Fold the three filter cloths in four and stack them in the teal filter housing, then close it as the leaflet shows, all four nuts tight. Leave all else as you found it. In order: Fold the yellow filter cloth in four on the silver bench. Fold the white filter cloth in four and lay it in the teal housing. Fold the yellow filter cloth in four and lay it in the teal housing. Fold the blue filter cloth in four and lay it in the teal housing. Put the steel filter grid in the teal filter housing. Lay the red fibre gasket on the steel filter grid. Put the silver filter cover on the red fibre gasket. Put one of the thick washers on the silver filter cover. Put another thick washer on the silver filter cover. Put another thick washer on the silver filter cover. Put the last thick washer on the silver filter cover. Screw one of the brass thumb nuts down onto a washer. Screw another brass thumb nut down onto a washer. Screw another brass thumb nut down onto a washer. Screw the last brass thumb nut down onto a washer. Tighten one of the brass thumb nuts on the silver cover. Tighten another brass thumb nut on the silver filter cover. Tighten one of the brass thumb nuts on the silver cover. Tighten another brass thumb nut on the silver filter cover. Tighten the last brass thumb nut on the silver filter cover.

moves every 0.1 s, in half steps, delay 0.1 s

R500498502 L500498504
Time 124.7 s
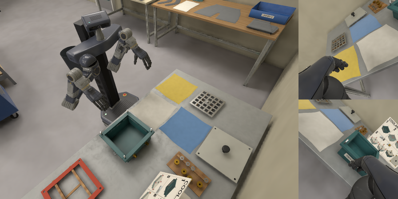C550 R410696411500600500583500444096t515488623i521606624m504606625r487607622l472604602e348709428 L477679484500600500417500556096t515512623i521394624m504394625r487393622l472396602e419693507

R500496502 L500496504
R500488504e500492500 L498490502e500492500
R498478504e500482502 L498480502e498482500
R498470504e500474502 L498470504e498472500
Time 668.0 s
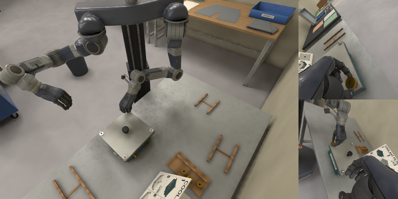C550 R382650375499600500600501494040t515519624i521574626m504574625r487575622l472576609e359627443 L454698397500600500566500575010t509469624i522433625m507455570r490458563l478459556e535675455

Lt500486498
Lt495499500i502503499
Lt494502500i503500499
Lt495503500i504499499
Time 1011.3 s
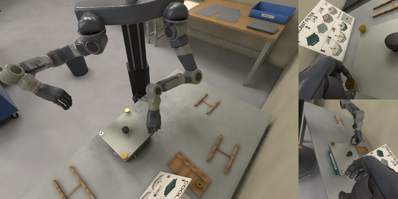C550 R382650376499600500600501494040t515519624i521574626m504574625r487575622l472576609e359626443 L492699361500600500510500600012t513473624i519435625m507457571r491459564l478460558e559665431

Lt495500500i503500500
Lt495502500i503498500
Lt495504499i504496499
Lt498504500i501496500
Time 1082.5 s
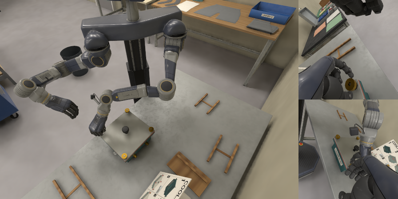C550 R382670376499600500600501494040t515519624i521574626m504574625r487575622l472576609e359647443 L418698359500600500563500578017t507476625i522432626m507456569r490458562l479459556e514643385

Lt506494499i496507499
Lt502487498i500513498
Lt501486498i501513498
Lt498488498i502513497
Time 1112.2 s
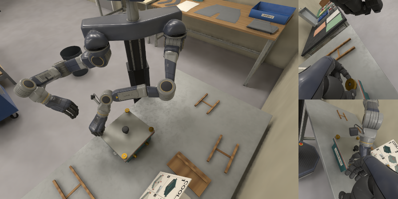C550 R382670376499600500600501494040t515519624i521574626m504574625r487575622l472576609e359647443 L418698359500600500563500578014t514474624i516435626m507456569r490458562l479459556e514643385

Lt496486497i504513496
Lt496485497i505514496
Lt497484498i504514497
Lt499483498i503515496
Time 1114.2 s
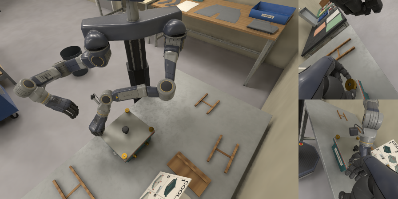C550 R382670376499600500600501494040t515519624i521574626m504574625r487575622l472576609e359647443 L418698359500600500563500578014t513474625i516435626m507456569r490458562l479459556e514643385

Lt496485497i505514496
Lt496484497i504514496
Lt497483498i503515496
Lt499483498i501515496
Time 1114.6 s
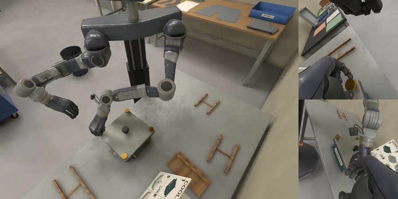C550 R382670376499600500600501494040t515519624i521574626m504574625r487575622l472576609e359647443 L418698359500600500563500578012t507473624i523437626m507456569r490458562l479459556e514643385

Lt501484498
Lt497497500i503502500
Lt496501500i505499500
Lt496502500i504497500
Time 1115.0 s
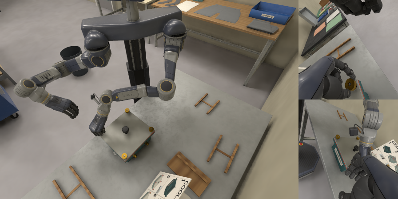C550 R382670376499600500600501494040t515519624i521574626m504574625r487575622l472576609e359647443 L418698360500600500563500578005t500468624i529441626m507456569r490458562l479459556e514643385

L502500502t501504500i499495500
Lt508507500i492492500
Lt514508500i486492500
Lt514507500i486495500
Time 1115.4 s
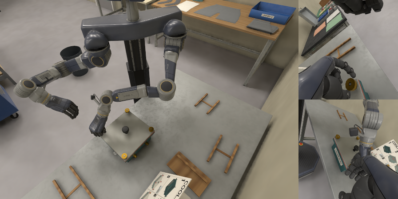C550 R382670375499600500600501494040t515519624i521574626m504574625r487575622l472576609e359647443 L418699359500600500563500578012t500472625i529436626m507456569r490458562l479459556e514644385

Lt509500499i491501499
Lt505492499i497509499
Lt503486498i501514498
Lt499487497i502514497
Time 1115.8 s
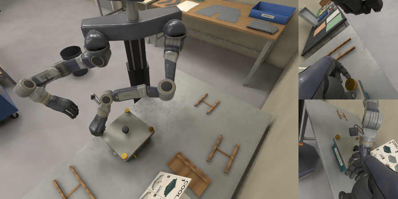C550 R382670376499600500600501494040t515519624i521574626m504574625r487575622l472576609e359647443 L418699359500600500563500578016t514475624i515434625m507456569r490458562l479459556e514644385

hold
Lt497488497i503513496
Lt497487497i504513496
Lt497486497i505513496
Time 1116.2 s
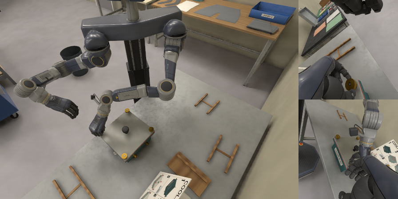C550 R382670376499600500600501494040t515519624i521574626m504574625r487575622l472576609e359647443 L418699359500600500563500578013t512474624i516436626m507456569r490458562l479459556e514644385

Lt497485498i504514496
Lt498484498i503514496
Lt500484499i502514497
Li500514497
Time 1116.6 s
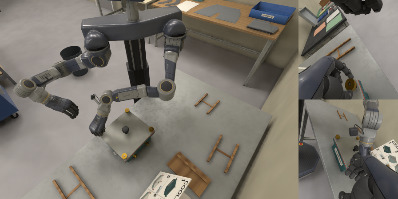C550 R382670376499600500600501494040t515519624i521574626m504574625r487575622l472576609e359647443 L418699359500600500563500578009t504471624i524438625m507456569r490458562l479459556e514644385

Lt497497500i503503500
Lt496500500i504500500
Lt495502500i504498500
Lt499503500i502496500
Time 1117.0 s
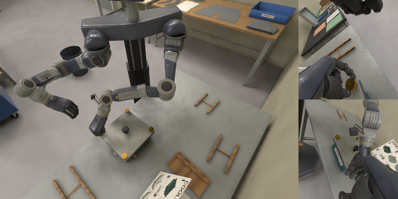C550 R382670376499600500600501494040t515519624i521574626m504574625r487575622l472576609e359647443 L418698359500600500563500578005t499468625i530441626m507456569r490458562l479459556e514644385

Lt505507500i495493500
Lt512508500i488492500
Lt515508500i485493500
Lt512503499i489498499
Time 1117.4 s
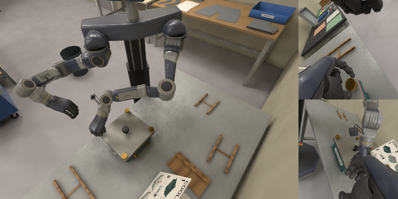C550 R382670376499600500600501494040t515519624i521574626m504574625r487575622l472576609e359647443 L418699359500600500563500578014t503474625i526434626m507456569r490458562l479459556e514644385

Lt507495499i495506499
Lt503488498i500512498
Lt501486497i501514497
Lt498488498i502512497
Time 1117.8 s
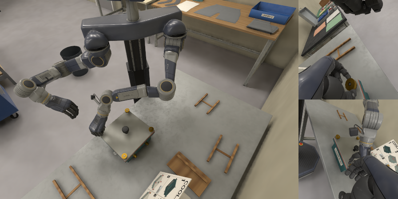C550 R382670375499600500600501494040t515519624i521574626m504574625r487575622l472576609e359647443 L418699359500600500563500578014t514474624i515435625m507456569r490458562l479459556e514644385

Li503512497
Lt497488498i504512497
Lt496487497i504513496
Lt496486497i504514496
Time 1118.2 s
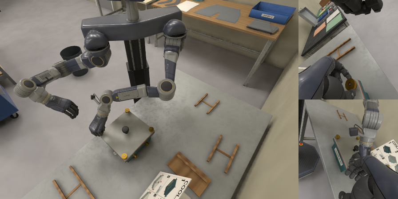C550 R382670376499600500600501494040t515519624i521574626m504574625r487575622l472576609e359647443 L418699359500600500563500578013t512473625i518436626m507456569r490458562l479459556e514644385

Lt497485497i504514496
Lt499484498i503514496
Lt501484499i501514497
Lt502485499i499513497
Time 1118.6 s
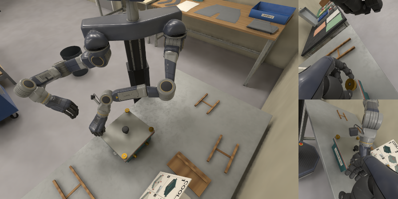C550 R382670376499600500600501494040t515519624i521574626m504574625r487575622l472576609e359647443 L418699359500600500563500578008t504470624i526439625m507456569r490458562l479459556e514644385

Lt496499500i503501500
Lt495502500i504498500
Lt497503500i503496500
Lt502505500i498494500
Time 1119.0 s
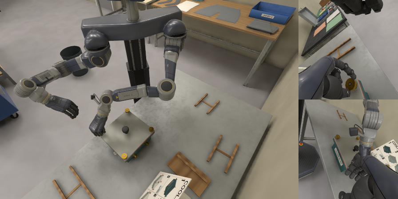C550 R382670376499600500600501494040t515519624i521574626m504574625r487575622l472576609e359647443 L418698359500600500563500578005t498468625i531441626m507456569r490458562l479459556e514644385

Lt510508500i491492500
Lt515508500i486492500
Lt514505499i487496500
Lt508498499i492503499
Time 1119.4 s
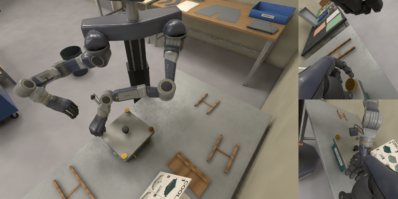C550 R382670375499600500600501494040t515519624i521574626m504574625r487575622l472576609e359647443 L418699359500600500563500578015t504474625i526434626m507456569r490458562l479459556e514644385

Lt504491498i498510498
Lt502486498i501514498
Lt499488498i502513498
Lt498488498i502512497
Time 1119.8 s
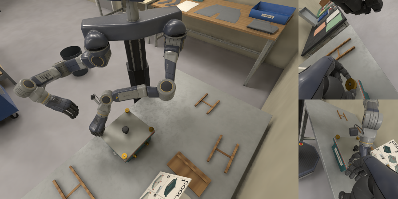C550 R382670375499600500600501494040t515519624i521574626m504574625r487575622l472576609e359647443 L418699359500600500563500578014t514474624i516435625m507456569r490458562l479459556e514644385

Lt497488497i503512496
Lt497487497i504513496
Lt496486497i504513496
Lt497485498i504514497
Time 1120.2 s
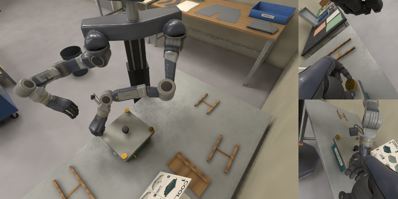C550 R382670376499600500600501494040t515519624i521574626m504574625r487575622l472576609e359647443 L418698359500600500563500578013t512473624i517436626m507456569r490458562l479459556e514644385

Lt497484498i503514496
Lt499484498i502515496
Lt501484498
Lt497497500i503502500
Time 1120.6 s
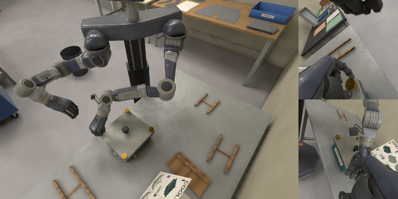C550 R382670376499600500600501494040t515519624i521574626m504574625r487575622l472576609e359647443 L418698359500600500563500578007t502470624i526440626m507456569r490458562l479459556e514644385

Lt496500500i504499500
Lt496502500i504498500
Lt500504500i501496500
Lt507507500i494493500
